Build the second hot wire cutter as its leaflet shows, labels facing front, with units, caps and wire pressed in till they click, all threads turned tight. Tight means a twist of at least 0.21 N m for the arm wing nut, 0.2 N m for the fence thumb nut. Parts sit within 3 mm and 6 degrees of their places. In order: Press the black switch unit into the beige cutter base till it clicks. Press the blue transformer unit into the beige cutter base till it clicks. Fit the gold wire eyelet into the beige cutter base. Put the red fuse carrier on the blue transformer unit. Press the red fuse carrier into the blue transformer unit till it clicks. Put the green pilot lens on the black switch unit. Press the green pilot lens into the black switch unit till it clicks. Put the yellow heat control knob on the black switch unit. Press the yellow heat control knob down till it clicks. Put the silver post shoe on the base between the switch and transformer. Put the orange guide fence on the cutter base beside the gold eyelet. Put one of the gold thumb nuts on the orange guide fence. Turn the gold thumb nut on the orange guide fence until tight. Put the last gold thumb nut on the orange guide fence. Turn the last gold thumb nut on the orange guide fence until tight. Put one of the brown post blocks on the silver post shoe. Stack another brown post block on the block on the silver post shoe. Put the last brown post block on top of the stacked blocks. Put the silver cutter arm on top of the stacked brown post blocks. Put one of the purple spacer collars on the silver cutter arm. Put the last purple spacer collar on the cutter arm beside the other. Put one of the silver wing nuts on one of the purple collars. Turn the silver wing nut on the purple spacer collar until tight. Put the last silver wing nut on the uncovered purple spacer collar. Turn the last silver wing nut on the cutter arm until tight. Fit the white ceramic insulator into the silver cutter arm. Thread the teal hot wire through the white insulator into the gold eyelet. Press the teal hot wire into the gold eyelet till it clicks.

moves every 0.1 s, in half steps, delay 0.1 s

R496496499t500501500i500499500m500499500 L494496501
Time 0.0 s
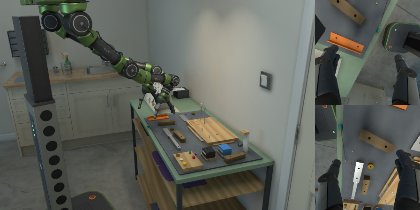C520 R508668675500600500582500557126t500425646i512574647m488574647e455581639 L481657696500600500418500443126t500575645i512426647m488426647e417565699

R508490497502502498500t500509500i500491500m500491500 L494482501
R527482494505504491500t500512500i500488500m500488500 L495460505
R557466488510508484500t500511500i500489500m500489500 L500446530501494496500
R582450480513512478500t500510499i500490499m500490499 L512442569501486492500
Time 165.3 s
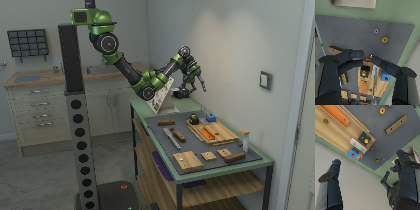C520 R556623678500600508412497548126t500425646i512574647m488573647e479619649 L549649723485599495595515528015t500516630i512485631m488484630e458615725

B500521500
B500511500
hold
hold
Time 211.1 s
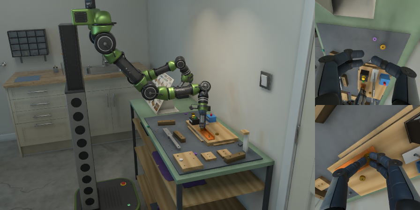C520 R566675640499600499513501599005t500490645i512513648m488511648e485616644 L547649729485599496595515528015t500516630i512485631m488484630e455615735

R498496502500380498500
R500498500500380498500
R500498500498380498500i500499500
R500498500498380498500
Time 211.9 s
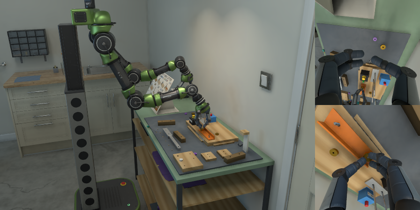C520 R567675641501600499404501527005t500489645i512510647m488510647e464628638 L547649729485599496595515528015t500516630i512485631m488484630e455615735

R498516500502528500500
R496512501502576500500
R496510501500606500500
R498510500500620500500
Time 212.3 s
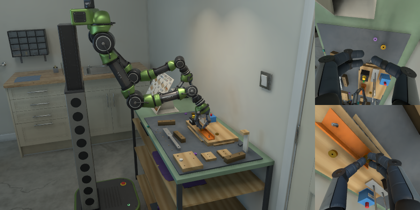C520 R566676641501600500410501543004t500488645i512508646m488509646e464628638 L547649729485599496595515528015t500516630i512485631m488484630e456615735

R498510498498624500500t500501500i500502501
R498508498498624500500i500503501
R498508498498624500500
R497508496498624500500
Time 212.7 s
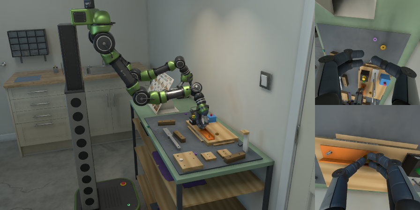C520 R566676641501600500460501592004t500488646i512508646m488509646e472624642 L547649730485599496595515528015t500516630i512485631m488484630e456615735

R495508497498624500500t500502500i500504502m500502502
R495506497496616501500
R495496497496582503500
R495488497498538502500i500504502
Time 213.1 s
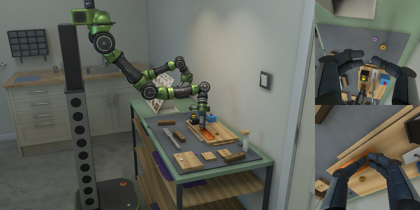C520 R566676641500600499529501596004t500488646i512509646m488509646e485616644 L547649730485599496595515528015t500516630i512485631m488484630e456615735

R495486497498476502500i500504502m500502502
R498488498498426500500i500502501
R496492501498394500500t500499500i500499500m500499500
R498494500500384498500i500498499m500499499
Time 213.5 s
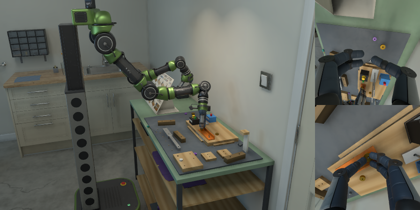C520 R566675640499600499513501599005t500490646i512512648m488512648e484616644 L547649729485599496595515528015t500516630i512485631m488484630e455615735

R498496500500382498500
R498498502500380498500m500499499
R500500502498380498500
R500500502498380498500
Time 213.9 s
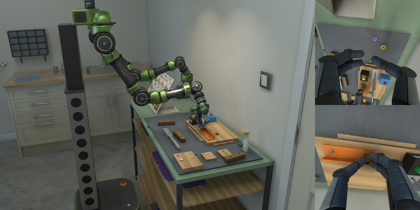C520 R566675641500600499444501583005t500489646i512511647m488510647e472624642 L547649730485599496595515528015t500516630i512485631m488484630e455615735

R498498500500380498500
R498498500500386498500
R498508500500420498500
R498518500500466498500
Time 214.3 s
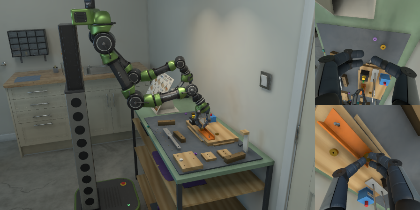C520 R567675641501600499404501527005t500489646i512511647m488510647e464629638 L547649729485599496595515528015t500516630i512485631m488484630e455615735

R498518500502528500500
R496510501502576500500
R498510500500608500500
R498508498500620500500i500501501
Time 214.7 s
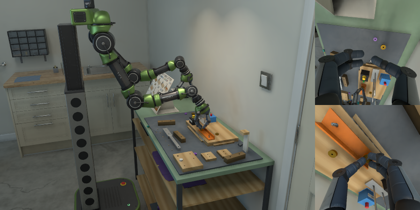C520 R566676641501600500410501543004t500488646i512509646m488509646e464628638 L547649730485599496595515528015t500516630i512485631m488484630e456615735

R498508498498622500500
R498508498498624500500t500501499m500502501
R498508498498624500500
R496508499498624500500i500502502
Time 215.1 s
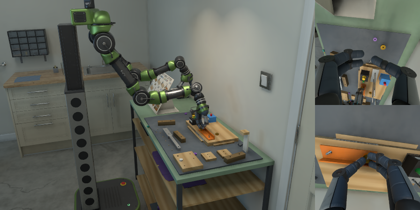C520 R566676641500600500460501592004t500488646i512509646m488509646e472624642 L547649730485599496595515528015t500516630i512485631m488484630e456615735

R496508499498624500500t500502500i500503502m500502502
R495506497496616501500
R495496497496582503500i500504502m500503502
R495488497496544503500m500503502
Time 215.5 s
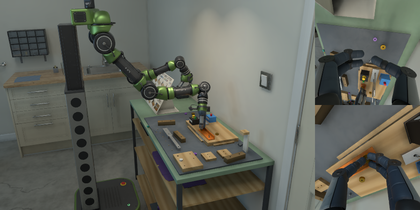C520 R566676641500600499529501596004t500488646i512508646m488509646e485616644 L547649730485599496595515528015t500516630i512485631m488484630e456615735

R495486497t500502499i500504502
hold
Rt500499500i500499500m500499500
Ri500498499m500499499
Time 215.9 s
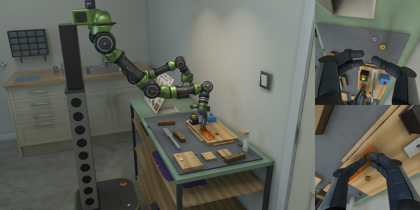C520 R566675640499600498540502592005t500490645i512512648m488512648e488613644 L547649729485599496595515528015t500516630i512485631m488484630e455615735

hold
R498498500500494500500m500499499
R500498500500460500500
R498498500500422500500
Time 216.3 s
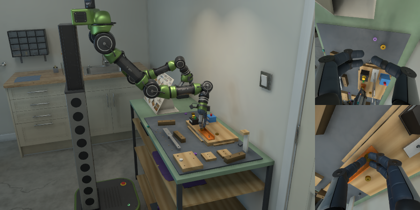C520 R566675640499600498538502593004t500489645i512510647m488510647e488613644 L547649729485599496595515528015t500516630i512485631m488484630e455615735

R498498502500394500500
R498498502500382498500
R498498502500380498500
R498498500500380498500
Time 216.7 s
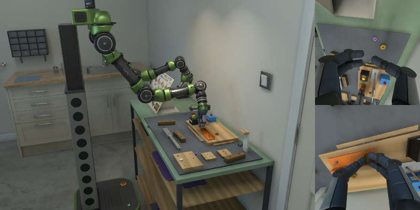C520 R566675641500600499477501597004t500489645i512510647m488510647e479620644 L547649730485599496595515528015t500516630i512485631m488484630e455615735

R500498500500380498500
R500498500500380498500
R498498502500380498500
R498498502500386498500
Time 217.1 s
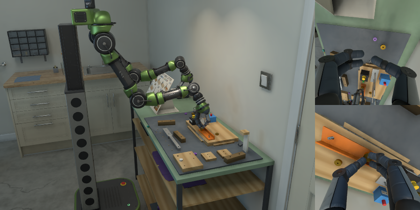C520 R567675641500600499418501558004t500489645i512510647m488510647e467627640 L547649730485599496595515528015t500516630i512485631m488484630e455615735

R498508500500420498500
R498518500502466498500
R498518500502528500500
R498510500502576500500
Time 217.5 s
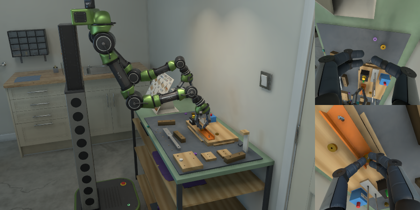C520 R567676641501600499403502523004t500489645i512509646m488510646e463629638 L547649729485599496595515528015t500516630i512485631m488484630e455615735

R498510500500608500500
R498508500500620500500
R498508500498622500500t500501500i500502501
R498508498498622500500m500501501
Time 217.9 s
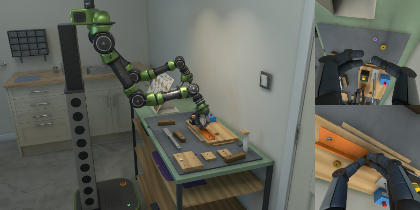C520 R566676641501600500430501572004t500488646i512508646m488509646e467627640 L547649730485599496595515528015t500516630i512485631m488484630e456615735

R498508498498624500500i500503501
R496508499498624500500i500503502m500501502
R496508499498624500500i500504502
R496506499496616501500t500502499
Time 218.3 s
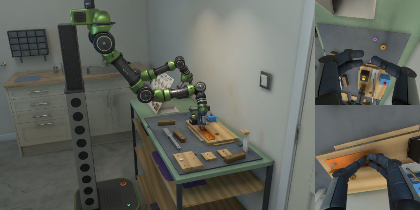C520 R566676641500600500496500600004t500488646i512508646m488509646e479620643 L547649730485599496595515528015t500516630i512485631m488484630e456615735

R495496497496584503500m500502502
R495486497496538503500i500505502
R495486497498476502500
R498488498500426500500i500501500
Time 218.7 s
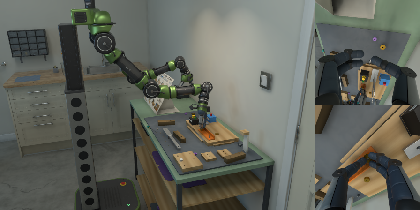C520 R566676641499600498537502593005t500490645i512512647m488511648e488613644 L547649730485599496595515528015t500516630i512485631m488484630e456615735

R496492501500394500500t500499500i500498499m500499499
R496494501500384498500
R498496500498380498500
R500500500498380498500
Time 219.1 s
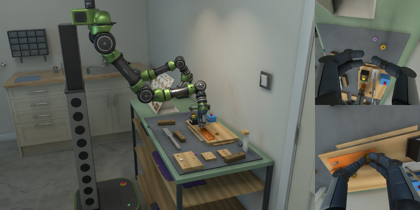C520 R566675641500600499477501597004t500489645i512511647m488510647e478620643 L547649729485599496595515528015t500516630i512485631m488484630e455615735

R500500502498380498500
R500498502500380498500
R498498502500380498500
R498498500502388498500
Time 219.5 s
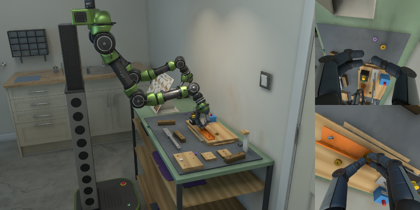C520 R567675641500600499418501558004t500489645i512511647m488510647e467627640 L547649730485599496595515528015t500516630i512485631m488484630e455615735

R498508500500422498500
R498518500502466498500
R498518500500526500500
R496510501502576500500
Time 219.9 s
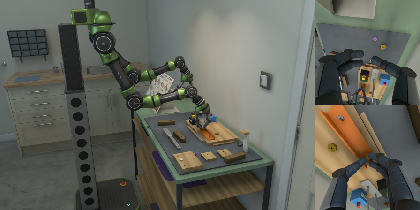C520 R567676641502600499402502520004t500489645i512510646m488510646e463629637 L547649729485599496595515528015t500516630i512485631m488484630e455615735

R496508501500606500500
R498508498500620500500
R498508498498622500500t500501500m500501501
R498508498498624500500
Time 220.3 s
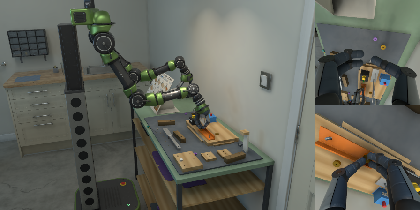C520 R566676641501600500430501572004t500488645i512509646m488509646e467627640 L547649730485599496595515528015t500516630i512485631m488484630e456615735

R496508499498624500500m500501501
R496506499498624500500i500503502m500502502
R496506499498624500500t500502500
R495504497496616503500i500504503
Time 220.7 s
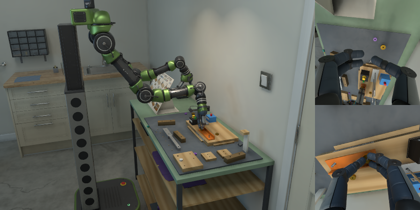C520 R566676641501600500495500600004t500488646i512508646m488510646e478620643 L547649730485599496595515528015t500516630i512485631m488484630e456615735

R495496497496584503500i500505503
R497486496498538502500
R497486496498476500500i500505501
R500488498500426500500i500504501
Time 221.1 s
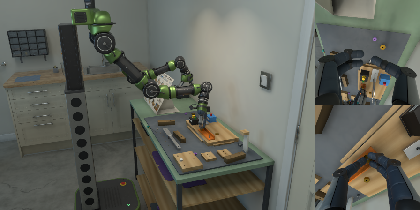C520 R566676641499600499537501593005t500489646i512511648m488511647e487614644 L547649730485599496595515528015t500516630i512485631m488484630e456615735

R496494499498396500500t500499500i500500499m500499499
R496494501498384500500i500498499
R498496500498380498500
R500498502500380498500i500498499
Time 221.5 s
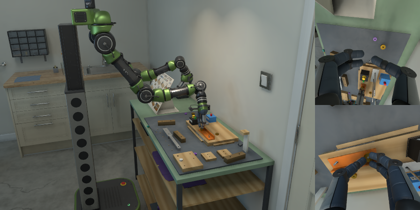C520 R566675640500600499477501597005t500489646i512512647m488510647e478620643 L547649729485599496595515528015t500516630i512485631m488484630e455615735

R500500500500380498500
R498498502500380498500
R498498502500380498500
R498498502500388498500
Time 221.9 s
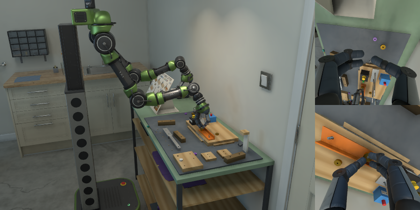C520 R567675641500600499418501558005t500489646i512510647m488510647e467627640 L547649729485599496595515528015t500516630i512485631m488484630e455615735

R500508500500420498500
R498518500500466498500
R498518498502526500500
R496510501502576500500
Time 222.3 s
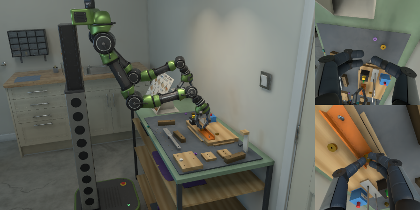C520 R567676641502600499402502520005t500489646i512510646m488510646e463629637 L547649729485599496595515528015t500516630i512485631m488484630e455615735

R496508501500608500500
R498508500498620500500i500502501m500500501
R498508500498622500500t500501499
R498508498498624500500
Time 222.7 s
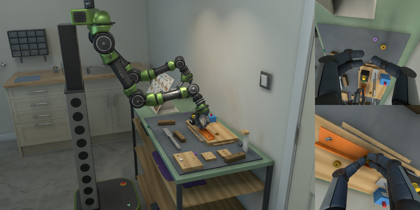C520 R566676641501600500430501572004t500488646i512508646m488510646e467627640 L547649730485599496595515528015t500516630i512485631m488484630e456615735

R498508498498624500500t500501500i500504502
R498506498498624500500t500502500m500500502
R496506499498624500500
R495506497496618501500i500505502
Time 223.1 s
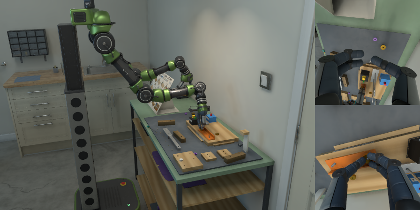C520 R566676641501600500495500600004t500488646i512508646m488509646e478620643 L547649730485599496595515528015t500516630i512485631m488484630e456615735

R495496497496584503500i500505502m500501502
R495486495t500502499i500505502
R495486497498516502500t500502499i500504502
Rt500500499i500499499
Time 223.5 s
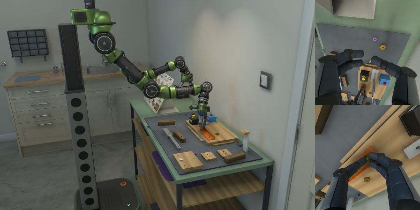C520 R566676641499600499539501592005t500489645i512512648m488510648e487614644 L547649730485599496595515528015t500516630i512485631m488484630e456615735

Rt500499500i500498499m500500499
Ri500497499
hold
R498498500500494500500
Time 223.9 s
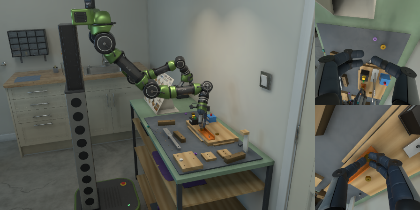C520 R566675640499600498540502592004t500489645i512511647m488510647e488613644 L547649729485599496595515528015t500516630i512485631m488484630e455615735

R500498500500460500500
R500500500500422500500
R498500500500392500500
R498498500500382498500
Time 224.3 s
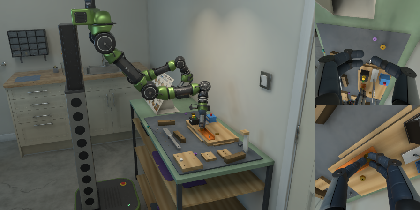C520 R566675640499600499513501599004t500489645i512510647m488510647e485616644 L547649729485599496595515528015t500516630i512485631m488484630e455615735

R498496500498380498500
R498498502498380498500
R500498502500380498500
R500498502500380498500
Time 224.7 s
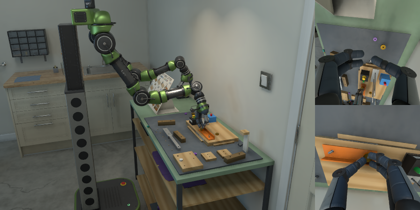C520 R566675641500600498444501583004t500489645i512510647m488510647e472624642 L547649730485599496595515528015t500516630i512485631m488484630e455615735

R500498500500380498500
R498500500500386498500
R498508500502420498500
R498518500502466498500
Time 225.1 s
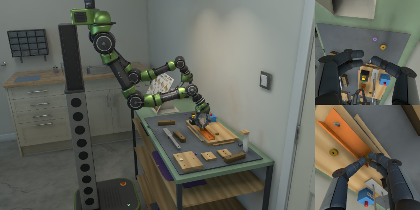C520 R567675641501600499404501527004t500489645i512510647m488510647e464628638 L547649729485599496595515528015t500516630i512485631m488484630e455615735

R498518500502528500500
R496512501500576500500
R496510501500608500500
R498510500500620500500i500502501
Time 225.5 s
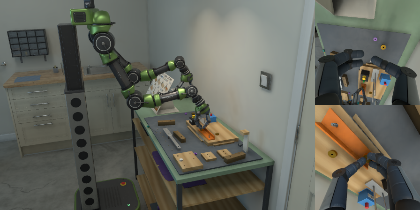C520 R566676641501600500410501543004t500488646i512508646m488510646e464628638 L547649729485599496595515528015t500516630i512485631m488484630e456615735

R498508500498624500500i500503501m500500501
R498508500498624500500t500502500i500504501
R498508498498624500500t500501500i500505501
R498508498498624500500i500506502
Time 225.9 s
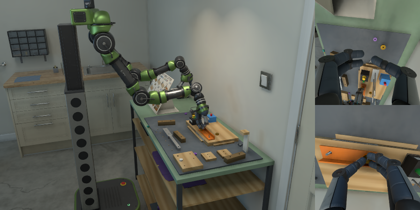C520 R566676641501600500460501592003t500488646i512507645m488510646e472624642 L547649730485599496595515528015t500516630i512485631m488484630e456615735

R496508499498624500500
R494506499496616503500m500501502
R493496497496582503500i500505502
R495488497496538503500t500502499i500506502
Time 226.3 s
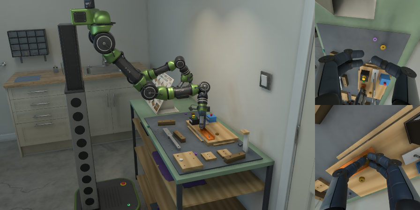C520 R566676641500600499529501596004t500488646i512509646m488510646e484616644 L547649730485599496595515528015t500516630i512485631m488484630e456615735

R497488496498476502500i500503501
R497488496498428500500t500501500i500499500
R496492499500396500500i500497499m500499499
R496494501500384498500t500499500
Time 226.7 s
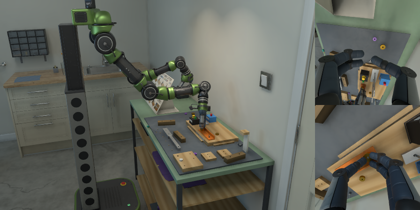C520 R566675640500600499513501599005t500490645i512513647m488511648e484616644 L547649729485599496595515528015t500516630i512485631m488484630e455615735

R498496500498380500500t500499500
R500498502498380498500i500499500
R500498502498380498500
R500500502500380498500
